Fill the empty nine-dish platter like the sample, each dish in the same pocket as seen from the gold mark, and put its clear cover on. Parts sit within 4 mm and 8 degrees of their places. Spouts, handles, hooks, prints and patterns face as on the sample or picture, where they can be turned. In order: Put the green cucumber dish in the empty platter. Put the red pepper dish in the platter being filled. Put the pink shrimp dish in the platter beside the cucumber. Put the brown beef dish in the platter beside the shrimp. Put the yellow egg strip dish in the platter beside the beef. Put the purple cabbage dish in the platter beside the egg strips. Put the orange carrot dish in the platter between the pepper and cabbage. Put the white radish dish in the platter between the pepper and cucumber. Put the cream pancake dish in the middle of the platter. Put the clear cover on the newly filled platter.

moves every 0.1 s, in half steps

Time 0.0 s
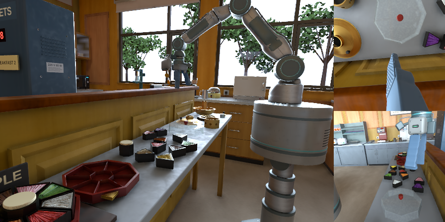C509 R518515564501600500428500431090e595403535

R504498500
B499502502
B498509506
R502496498 B495518511
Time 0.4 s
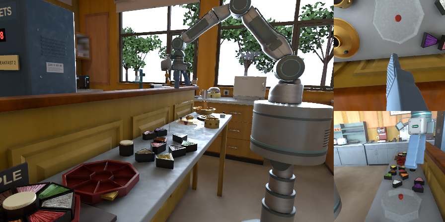C509 R516515561501600499429500430090e594403533

B493528517
B490536523
B488544528
B486550532
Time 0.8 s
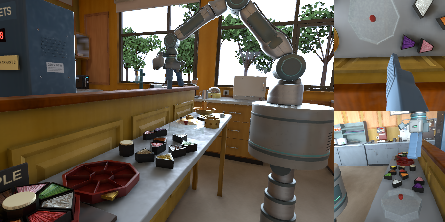C509 R504515536501600500434500425090e585403516

B484556536
B482561539
B481565542
B480567544
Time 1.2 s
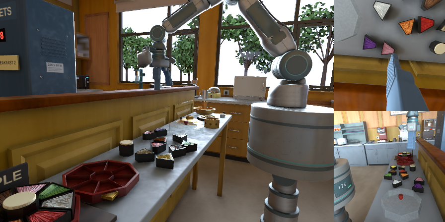C509 R488515494501600500443500418090e571403485

B480568544
B480569544
B480567543
B481564542
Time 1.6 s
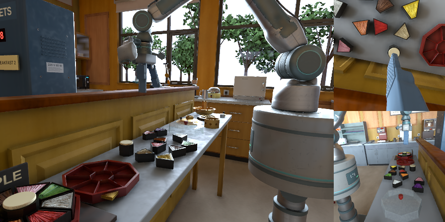C509 R477515445501600500454501411090e561403447

B483560539
B484556536
B486550532
B488542527
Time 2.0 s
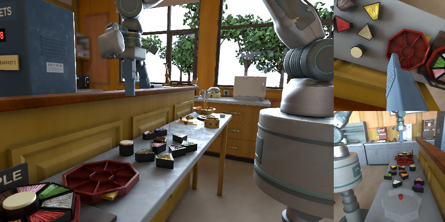C509 R473515406501600500463501407090e555403415

B490534522
B493526517
B496518511
hold
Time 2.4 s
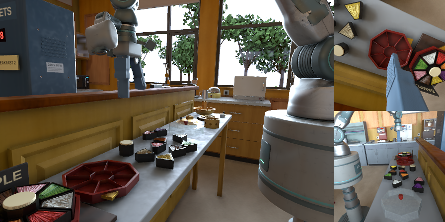C509 R472515389501600500468501405090e554403399

hold
hold
hold
hold
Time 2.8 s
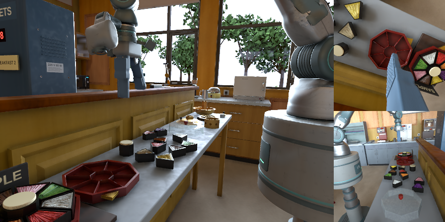C509 R472515390501600500467500405090e554403399

hold
hold
hold
R511504513498500504500
R522514527498500506500
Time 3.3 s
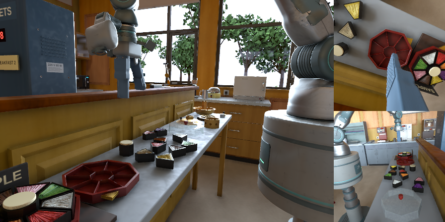C509 R472516391500600500468500405090e555402399

R537528548497502510500
R548542565497506512500
R557548577497508512500
R559550578499508512500
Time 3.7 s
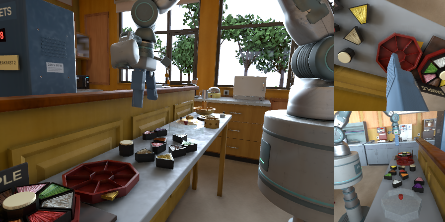C509 R482524403492600497465495407090e560398405

R559550578501508512500
R559550578503510512477
R559550578505510512500
R559550578505510512500
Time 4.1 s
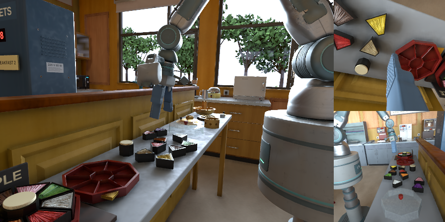C509 R492534417484599498460492409090e563397413

R559550580507512512500
R559550580509514509500
R559550580509514509500
R559552580511514509500
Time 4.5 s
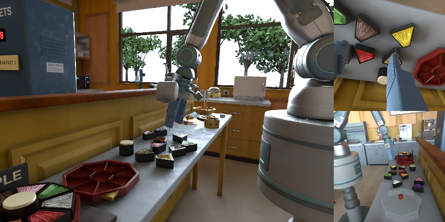C509 R506546436476597505451493413067e562398421

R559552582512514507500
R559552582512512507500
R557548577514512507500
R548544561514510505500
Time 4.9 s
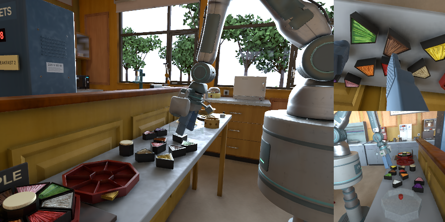C509 R517557453471594516444497417067e558404433

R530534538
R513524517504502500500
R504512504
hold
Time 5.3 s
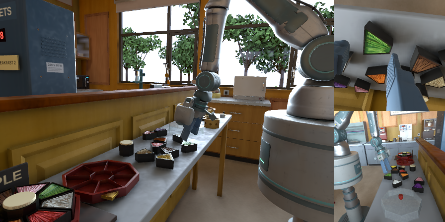C509 R521563458471593520442499418067e554409438

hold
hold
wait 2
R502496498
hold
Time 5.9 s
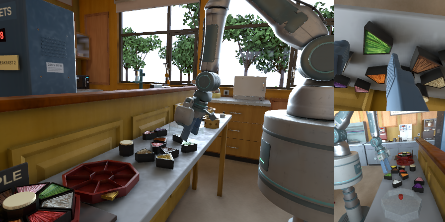C509 R521563458471593520442500418067e554409438

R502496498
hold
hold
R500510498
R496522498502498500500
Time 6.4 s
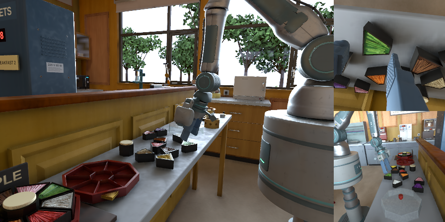C509 R521564458471593520442500418067e554409438

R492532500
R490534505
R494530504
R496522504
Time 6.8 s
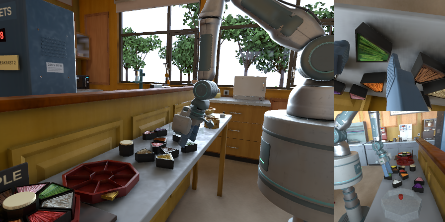C509 R519571459471593521443500418067e548416440

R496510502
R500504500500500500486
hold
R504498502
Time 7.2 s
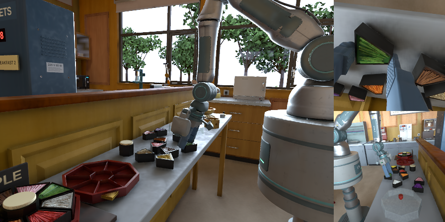C509 R519573459471593521443500418058e547418441

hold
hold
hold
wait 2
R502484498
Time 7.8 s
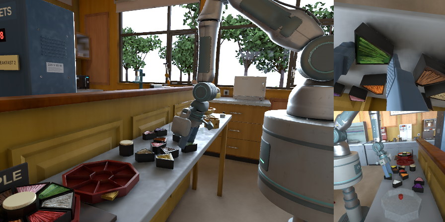C509 R519573459471593521443500418057e547418441

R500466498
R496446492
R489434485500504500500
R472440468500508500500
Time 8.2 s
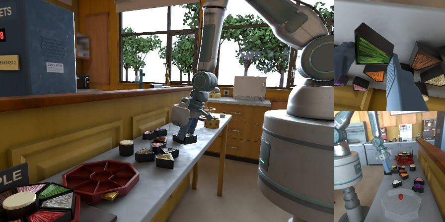C509 R517561457471593521441500419057e553409436

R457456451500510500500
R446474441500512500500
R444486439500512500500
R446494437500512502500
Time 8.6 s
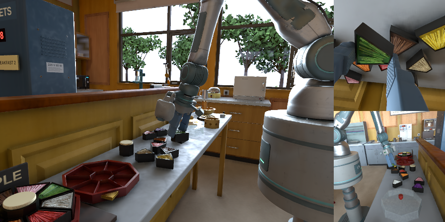C509 R506557445474593524434501425057e552406424

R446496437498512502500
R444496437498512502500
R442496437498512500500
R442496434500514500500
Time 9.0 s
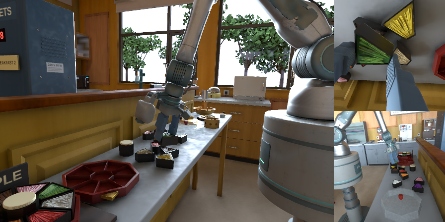C509 R495557434475593526429501430057e547409413

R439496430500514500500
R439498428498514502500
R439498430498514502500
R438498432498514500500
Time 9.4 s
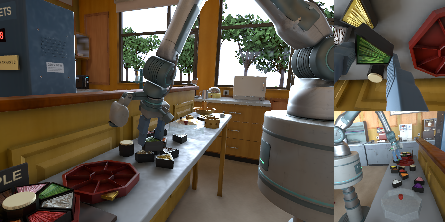C509 R481557419478593529422501438057e542413402

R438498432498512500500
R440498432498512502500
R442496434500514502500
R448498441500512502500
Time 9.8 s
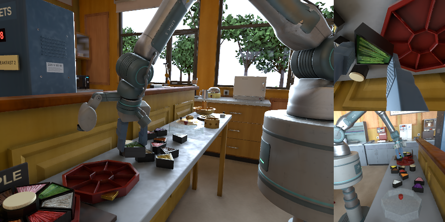C509 R466557402482593531415501447057e537420393

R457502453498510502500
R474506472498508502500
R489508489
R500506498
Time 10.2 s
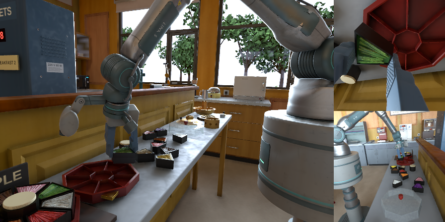C509 R461559397483593532413500451057e534426389

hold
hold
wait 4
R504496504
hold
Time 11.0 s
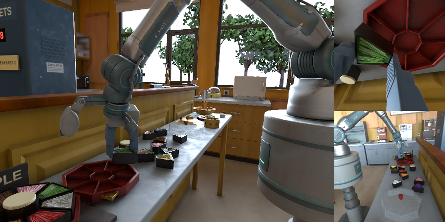C509 R461559397482593531413500451057e534426389

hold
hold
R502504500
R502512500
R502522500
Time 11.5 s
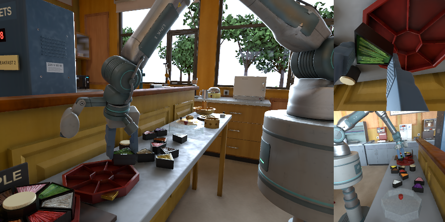C509 R461560397482593531413500451057e533427389

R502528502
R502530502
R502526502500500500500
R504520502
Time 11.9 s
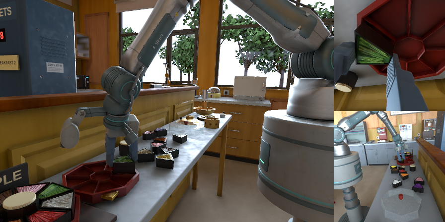C509 R461567397483593532413500451057e530431388

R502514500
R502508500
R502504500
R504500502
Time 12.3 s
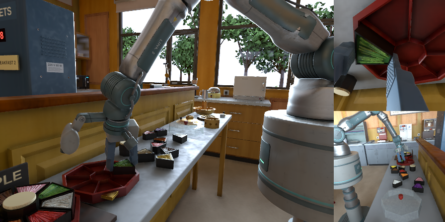C509 R461570397483593532413500451057e529433388

R502498502500500500510
hold
R500496500
hold
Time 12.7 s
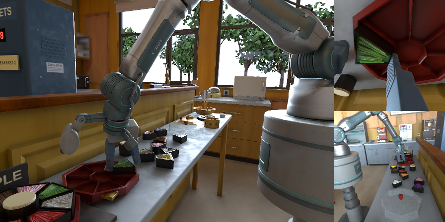C509 R461570397483593532413500451068e529434388

hold
hold
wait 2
R502482500500500502500
R502468500498500504500
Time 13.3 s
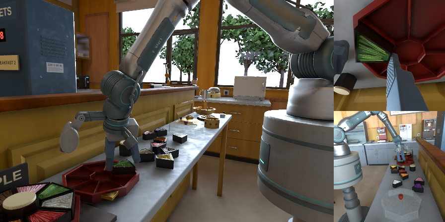C509 R461568397482593532413500451068e530433388

R502456502498502506500
R504456506496506506500
R507470512491516509500
R511486519485524511500
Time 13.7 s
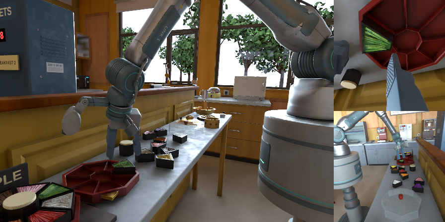C509 R461561398479593529410494456068e534426390

R518496529483530511500
R522496537481534511500
R525498543481534511500
R527498546483534509500
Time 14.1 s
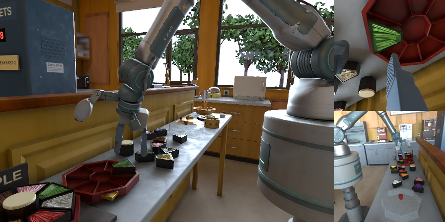C509 R465561405477595522404482480068e536422397

R527498548485534509500
R527498548485534509500
R527496546485534509500
R527498546485536509500
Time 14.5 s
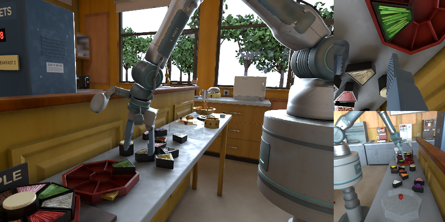C509 R470561415476596516404474508068e538419405

R527498546485536509500
R527498546485534509500
R525496545485534509500
R525498545485534509500
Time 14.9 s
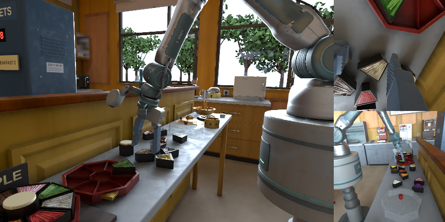C509 R476561425473596511413470539068e540416413

R525498545485536509500
R525498545485536509500
R525496545485536511500
R525498545487534511500
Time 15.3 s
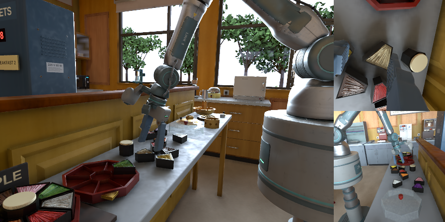C509 R480560435468594508429471564068e543414420

R525498543487534509500
R525498543487536509500
R525496543485536511500
R525498545485534511500
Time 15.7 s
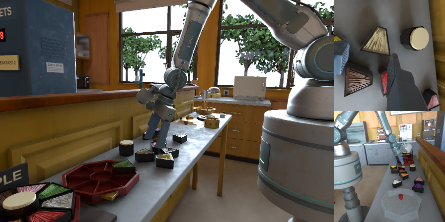C509 R485560444463593506450474583068e546413427

R525498545487534511500
R525498543487536509500
R523496543487536511500
R523496543487534511500
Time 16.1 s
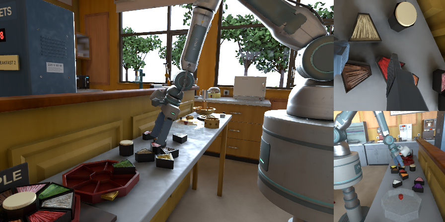C509 R490560453458590507476481595068e548413434

R523496545485534511500
R523496543485534511500
R520498539487534513500
R516498533487534513500
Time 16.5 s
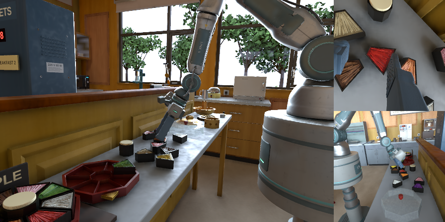C509 R494560461453588508498490599068e551413441

R513500523487530511500
R511504515487524509500
R506510508490516505500
R502516504
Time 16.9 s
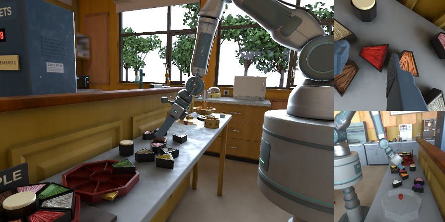C509 R496562465449585509518500598068e552415445

R502510500500502500500
R502502498
hold
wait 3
R500498498
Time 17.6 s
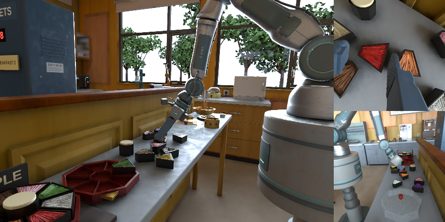C509 R496563465449585510518500598068e551416446

R500498496
hold
hold
hold
R496508498
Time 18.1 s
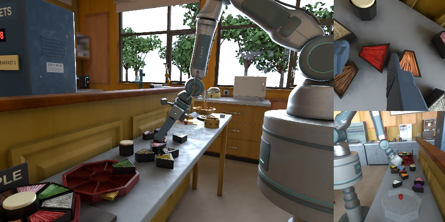C509 R495563465449585510518500598068e551416446

R492520497
R486530497
R482530499
R484526501
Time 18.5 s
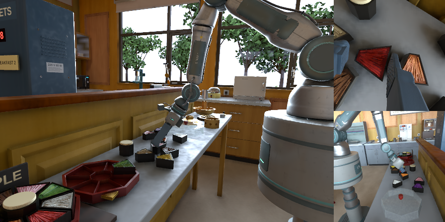C509 R492569465449586509518500598068e546422447

R490518501
R496510500
R500502498500500500486
R500498496
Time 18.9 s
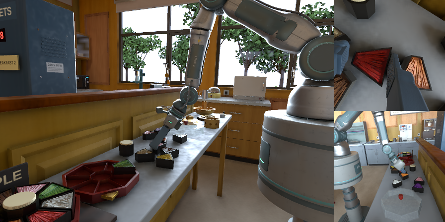C509 R491572465449586509518500598065e544425448

hold
hold
R502498498
R502498498500500502496
hold
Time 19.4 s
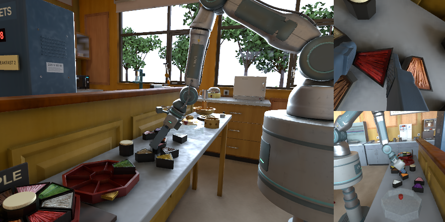C509 R491572465449585509518500598057e544425447

hold
hold
hold
R502484498500498500500
R502466496500496500500
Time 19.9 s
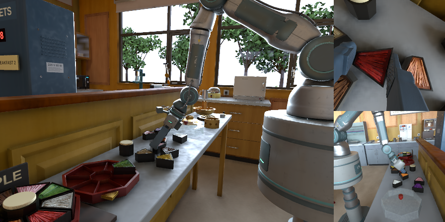C509 R491571465448585509517500598057e545424447

R501440492500486500500
R501426488500476500500
R501434482500466500500
R501456476500462500500
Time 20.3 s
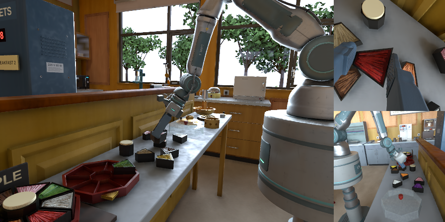C509 R491558462448585501501500600057e553414445

R500478468500460500500
R500492462500460500500
R499498458500460500500
R501498456500460500500
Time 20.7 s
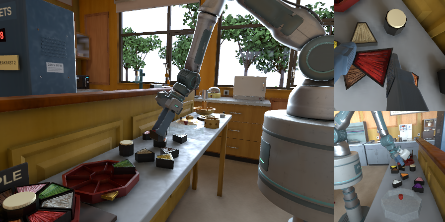C509 R490556455450585486473500596057e554413445

R501498456500458500500
R501498458500458500500
R499498458498460500500
R499498458498460500500
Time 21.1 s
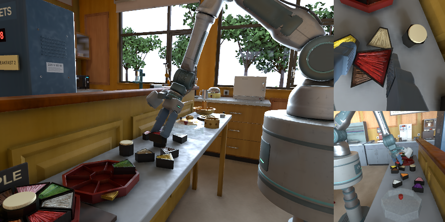C509 R490556447456585471445500584057e552414445

R499498458500460500500
R499498458500460500500
R499498458500460500500
R499496458500460500500
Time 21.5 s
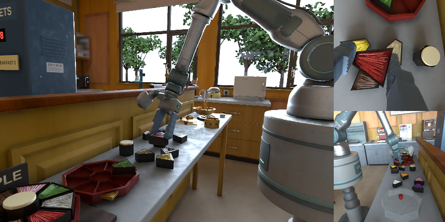C509 R489556438467585460423500564057e549416443

R500496460500462500500
R498498460500462500500
R498498460500460500500
R497498458498460500500
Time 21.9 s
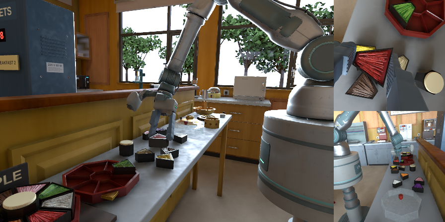C509 R489556430480586452408500539057e546418440

R498498460498460500500
R498498460500460500500
R498496462500460500500
R498496460500462500500
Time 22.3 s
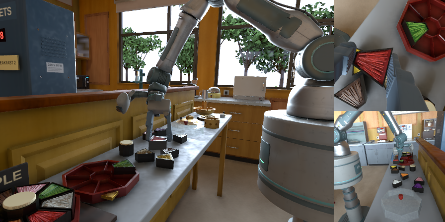C509 R488556421496585448400501510057e541422436

R496498462500462500500
R496498462500460500500
R494498462498460500500
R496498462498460500500
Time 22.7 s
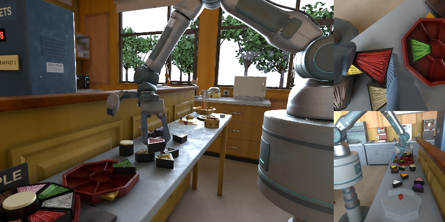C509 R487556415509585449401501484057e536426430

R496498464500460502500
R494496464500462502500
R494496464500462500500
R492498464500460500500
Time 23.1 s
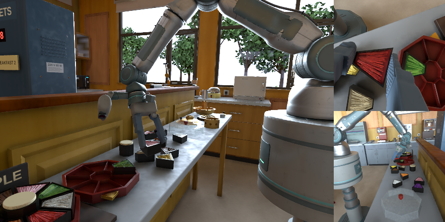C509 R485556406525585454412500453057e532430423

R492498464500460500500
R492498466500462500500
R492498466500462500500
R492498466500460500500
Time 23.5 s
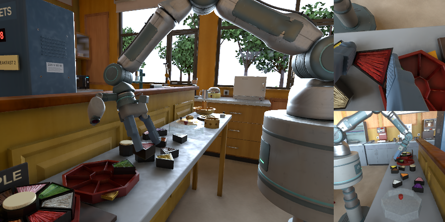C509 R483556400536585462427501432057e527435415

R490496467500460500500
R490496467500460500500
R490498467500460500500
R490498467500460500500
